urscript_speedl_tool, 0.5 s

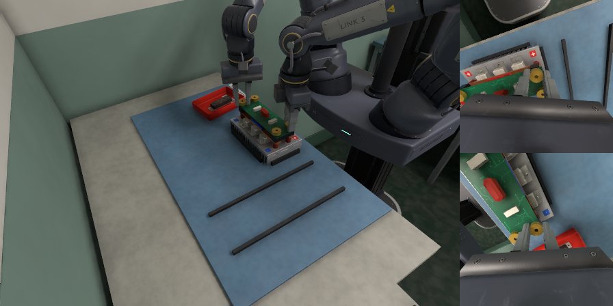R 10 441 703, 0 100 0, -99 0 -13, 22. L 131 441 580, 0 100 0, 13 0 -99, 23. Base. Camera 551, -4 68 73, 100 6 0

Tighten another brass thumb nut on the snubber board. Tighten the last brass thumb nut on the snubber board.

speedl(in_tool([-0.001, 0.001, -0.001, 0.00, 0.00, -1.85]), a=5) # right
rq_move(169) # right
speedl(in_tool([0.001, -0.001, -0.001, 0.01, 0.00, -1.85]), a=5) # left
rq_move(168) # left
set_base([0.000, 0.000, 0.000])
